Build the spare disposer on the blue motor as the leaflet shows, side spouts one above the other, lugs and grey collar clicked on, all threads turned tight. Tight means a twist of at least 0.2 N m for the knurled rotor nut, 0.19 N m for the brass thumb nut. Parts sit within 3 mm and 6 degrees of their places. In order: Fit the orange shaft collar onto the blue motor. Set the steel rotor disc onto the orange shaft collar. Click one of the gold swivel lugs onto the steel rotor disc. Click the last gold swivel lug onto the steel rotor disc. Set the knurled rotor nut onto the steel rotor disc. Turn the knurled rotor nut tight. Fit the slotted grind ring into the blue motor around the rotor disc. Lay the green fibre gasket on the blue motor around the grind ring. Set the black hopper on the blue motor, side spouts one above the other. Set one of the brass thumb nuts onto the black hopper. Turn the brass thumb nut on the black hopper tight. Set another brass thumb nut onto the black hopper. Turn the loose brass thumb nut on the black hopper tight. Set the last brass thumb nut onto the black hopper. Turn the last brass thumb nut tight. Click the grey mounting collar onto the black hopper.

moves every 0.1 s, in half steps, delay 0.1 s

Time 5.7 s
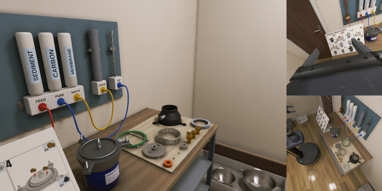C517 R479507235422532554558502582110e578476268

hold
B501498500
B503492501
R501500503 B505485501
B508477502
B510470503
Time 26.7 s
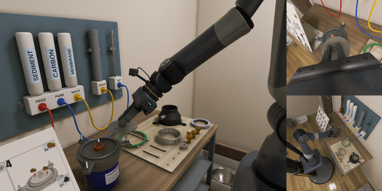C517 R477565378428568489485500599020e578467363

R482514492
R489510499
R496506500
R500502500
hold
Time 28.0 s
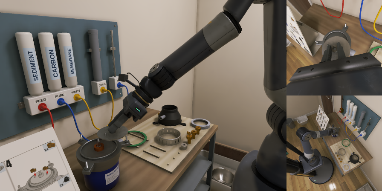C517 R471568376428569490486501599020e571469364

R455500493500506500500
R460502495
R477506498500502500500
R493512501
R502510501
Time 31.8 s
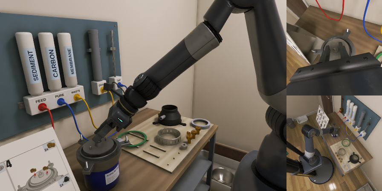C517 R460573376427568493492502600031e560474365

R537474578463524505500
R546506602453532498500
R549520608446538497500
R548520606444540498500
R545518598444542498500
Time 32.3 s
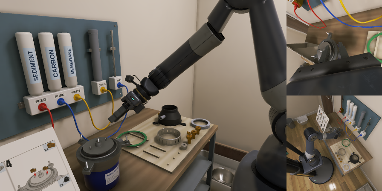C517 R472571403422561486522547585031e566474378

R541516593445544501500
R538514590445546505500
R535514586448548507500
R533512581453552511500
R531510580455554512500
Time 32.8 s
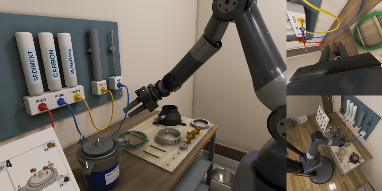C517 R482575427414550495546582534031e567479391

R530510578458554514500
R530510578461558517500
R530510573463560518500
R530508569468560518500
R530508569470562517500
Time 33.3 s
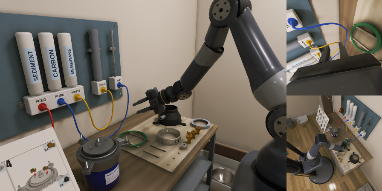C517 R490578448412539527534591478031e567482398

R530510569468564516500
R530512569468562516500
R535514569468562512500
R539516573463562503500
R539518573460556497500
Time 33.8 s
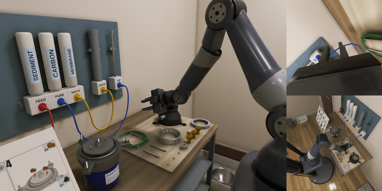C517 R500582468434545561499580440031e565483398

R540524571456546486500
R539526564454536477500
R539524560453530474500
R540522556450530475500
R543522555448532479500
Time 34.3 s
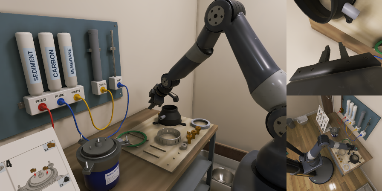C517 R510589485467580550485548414031e566486404

R537524548448532485500
R535524544447532491500
R531522543452530494500
R530524545460528491500
R530526545468524488500
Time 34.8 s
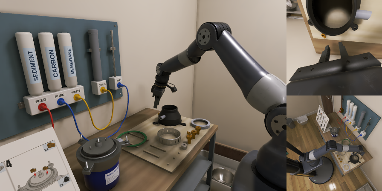C517 R519596498485598515461508408031e564504421

R529530542475522482500
R529534537480520477500
R521534527488512483500
R510528516496506494500
R506518507
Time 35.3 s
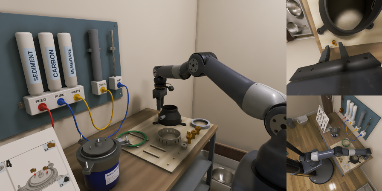C517 R525605507500600500449500414031e561528433

R502512501
hold
hold
hold
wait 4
R502498496500500500493
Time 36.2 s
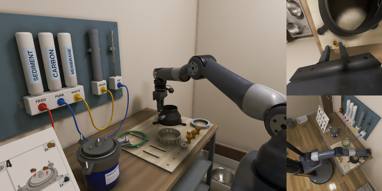C517 R525607507500600500449500414031e561529433

hold
hold
hold
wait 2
R502510496500502500500
R503522493500504500500
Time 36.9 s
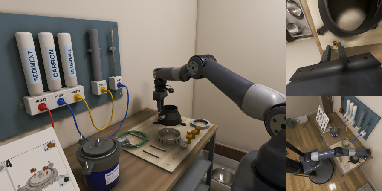C517 R525607507500600500448500414024e561529433

R502524495500504500500
R503516497
R503510499500502500500
R501506498
R501502498
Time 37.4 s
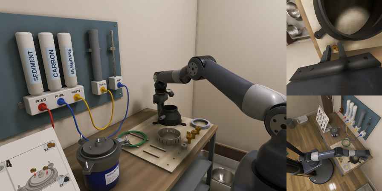C517 R525613506500600500446500416024e561530433

hold
hold
R501498498502500501476
hold
R501498498500500500500
hold
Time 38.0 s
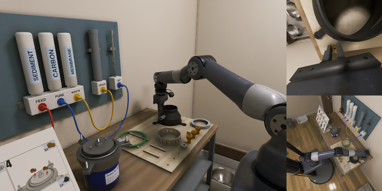C517 R525613506500600500446500416013e561529433

hold
hold
R501480498
R502458496503502499500
R500434491522510495500
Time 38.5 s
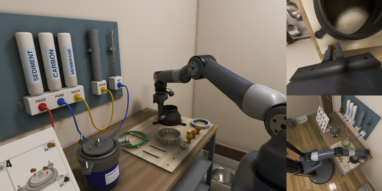C517 R525608506500600501445501416013e561527432

R497422483541518488500
R493422468548524487500
R491440456547526489500
R487450446546526495500
R485458442546524501500
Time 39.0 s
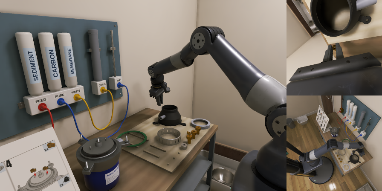C517 R523591497514591540431538438013e558498413

R484464440542524508500
R482468434539522516500
R479470431534522522500
R475472429531522529500
R470472420525522536500
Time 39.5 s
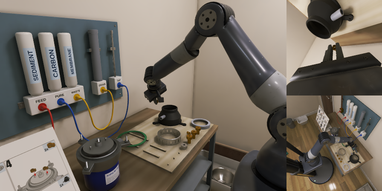C517 R517583479512574566414542469013e557486395

R467474413520524542500
R465474407514526551500
R464476402510528555500
R462476397502530558500
R459478393496532562500
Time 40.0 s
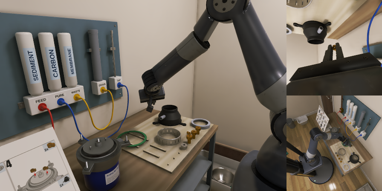C517 R508577456499567574400505494013e559478382

R458480390488534560500
R457482388480534557500
R455482387473536554500
R455484387465536548500
R454486389458538540500
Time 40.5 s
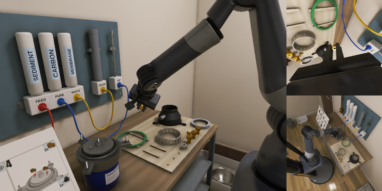C517 R494571422484575564418454534013e565472365

R453486395451542530500
R452490399446542517500
R448492402442538506500
R443496408440532497500
R439496417441526490500
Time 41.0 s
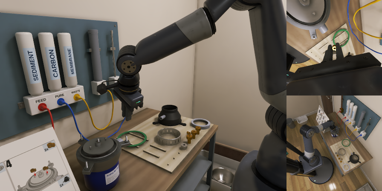C517 R480568394491596527445473579013e559474363

R443500432450518488500
R456506451466512489500
R470514469480506491500
R481518485493502497500
R492514494
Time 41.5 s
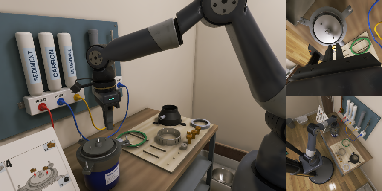C517 R469571382501600500452500588013e546483366

R501510498
hold
R502500501
hold
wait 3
R504498502
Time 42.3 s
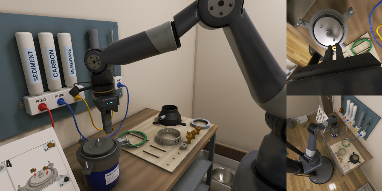C517 R468573382500600500452500588013e545483366

hold
R504498502
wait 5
R500500500
R496500498500502500500
R495500498500506500500
R493500497500506500500
R493502497499506502500
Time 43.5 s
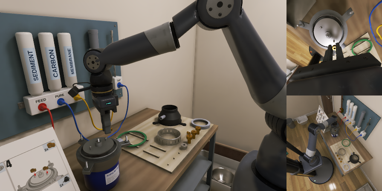C517 R467573382501600500455500589013e544484366

R493502497499506502500
R496504498500506500500
R498506499500506500500
R500508500500506500500
R502510501
